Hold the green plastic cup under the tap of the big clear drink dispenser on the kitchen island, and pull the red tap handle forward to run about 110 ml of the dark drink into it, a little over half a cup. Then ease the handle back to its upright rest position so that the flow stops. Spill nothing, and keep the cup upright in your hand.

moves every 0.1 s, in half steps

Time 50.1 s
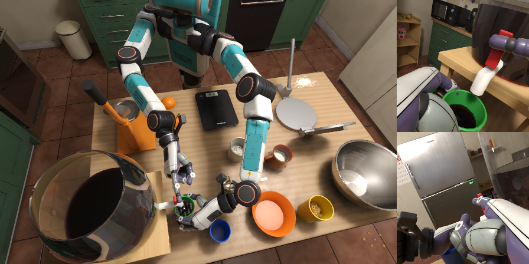C559 R504654299578544456460481410000t533578595i527636597m505529574r491526571l480529568e437641414 L493673282426558535543500590053t515488623i520420623m504421623r488422619l472424608e551624363

Ri496502497
Ri497504496
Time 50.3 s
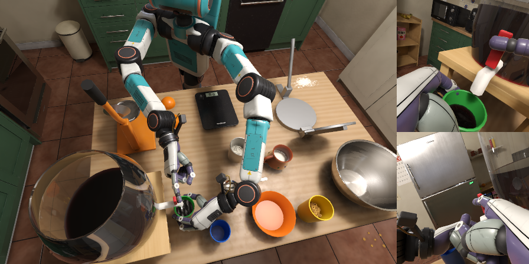C559 R504654299578544456460481410000t533578595i526636597m505529574r491526571l480529568e437641414 L493673282426558535543500590053t515488623i520420623m504421623r488422619l472424608e551624363

R500494504
R516476524496498498500
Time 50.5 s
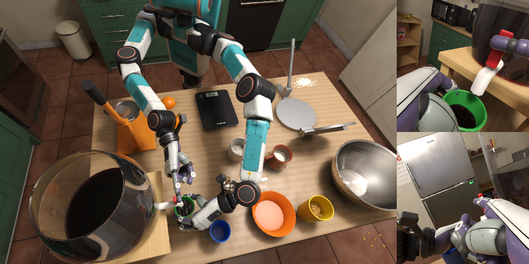C559 R504654299578544456460481410000t533578595i525637596m505529574r491526571l480529568e437641414 L493673282426558535543500590053t515488623i520420623m504421623r488422619l472424608e551624363

R526454544490494496500i499502498
R518448556488492494500i502501498
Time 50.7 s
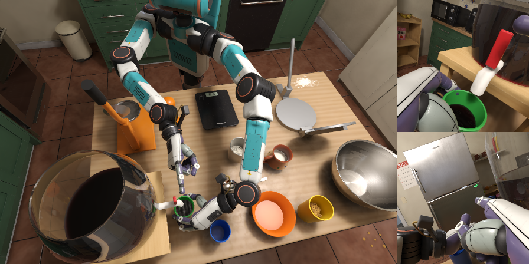C559 R508647305580540456462477410000t533578595i524639593m505529574r491526571l480529568e433642414 L493673282426558535543500590053t515488623i520420623m504421623r488422619l472424608e551624363

R504456552490494496500
R500474530494496498500i502501498e470498510
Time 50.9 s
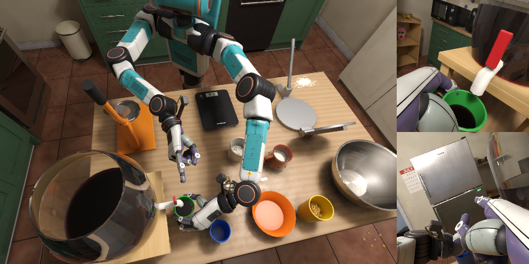C559 R507643310581538456463475411000t533578595i526640592m505529574r491526571l480529568e427643416 L493673282426558535543500590053t515488623i520420623m504421623r487422619l472424608e551624363

Ri501501498e492490502
Ri501501498
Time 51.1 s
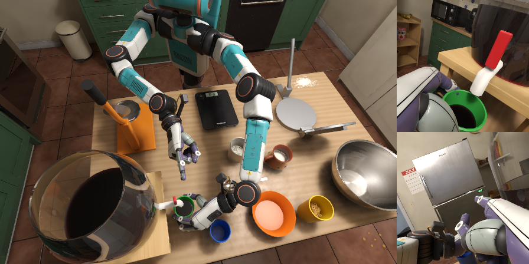C559 R508643310581538456464474410000t533578595i527641591m505529574r491526571l480529568e426642416 L493673282426558535543500590053t515488623i520420623m504421623r487422619l472424608e551624363

R500500502i501501498
Ri501500500
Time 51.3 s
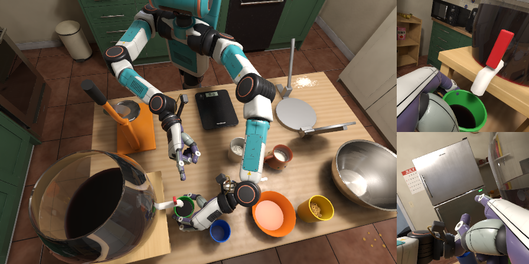C559 R508643311582538456464475410000t533578595i527641590m505529574r491526571l480529568e426642416 L493673282426558535543500590053t515488623i520420623m504421623r487422619l472424608e551624363

Ri500499502
hold
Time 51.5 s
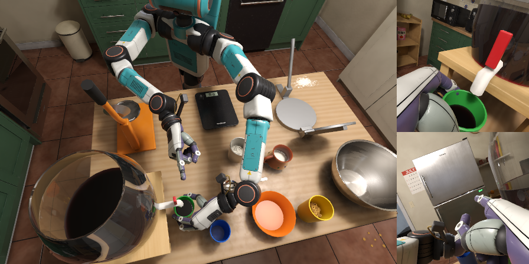C559 R508643311582538456464475410000t533578595i527641592m505529574r491526571l480529568e426642416 L493673282426558535543500590053t515488623i520420623m504421623r487422619l472424608e551624363

Ri499500500
R500500500i500501498
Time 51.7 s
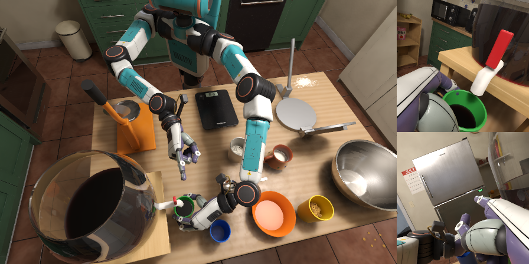C559 R508643310582538456464475410000t533578595i527641592m505529574r491526571l480529568e426642416 L493673282426558535543500590053t515488623i520420623m504421623r487422619l472424608e551624363

R502500500
R502500502i500501498
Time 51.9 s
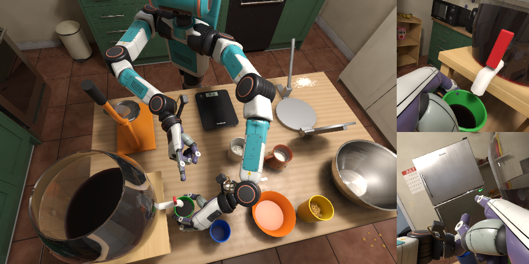C559 R508643310582538457464475410000t533578595i527642590m505529574r491526571l480529568e426642416 L493673282426558535543500590053t515488623i520420623m504421623r487422619l472424608e551624363

L502496502
R500500502
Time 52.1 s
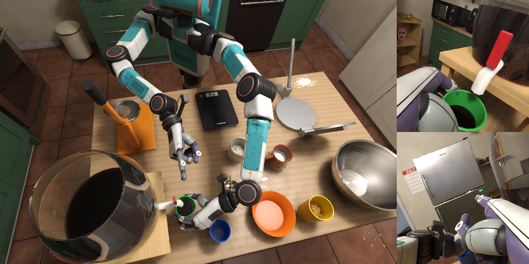C559 R508643311582538456464475410000t533578595i527642590m505529574r491526571l480529568e426642416 L493673282426558535543500590053t515488623i520420623m504421623r487422619l472424608e552624363

R498500500
L498498500
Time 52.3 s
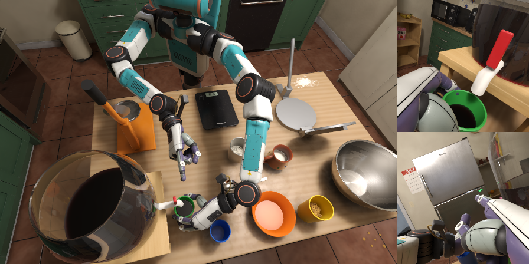C559 R508643310582538456464475410000t533578595i527642590m505529574r491526571l480529568e426643416 L493673281426558535543500590053t515488623i520420623m504421623r487422619l472424608e551624363

hold
hold
